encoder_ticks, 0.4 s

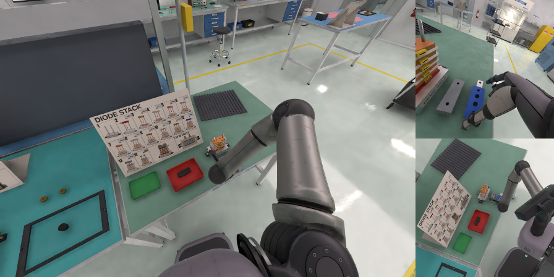R joints 105 34 28 123 50 82 27, 406 -233 33, 46 -4 -89, -9 -100 0, 61, tips 13 -11 103, 13 89 103, 5 36 62, -8 34 55. Torso joints 808. Base. Head -18 52. Camera 122 -25 673, 58 -19 -79, -31 -95 0
3242,2431,2361,3452,2618,2984,2354,61,13,-11,103,13,89,103,5,36,62,-8,34,55,808,0,0,2048,1843,2640

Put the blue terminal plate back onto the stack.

3209,2416,2364,3425,2609,2980,2373,61,12,-11,103,13,89,103,5,36,62,-8,34,55,808,0,0,2048,1843,2638
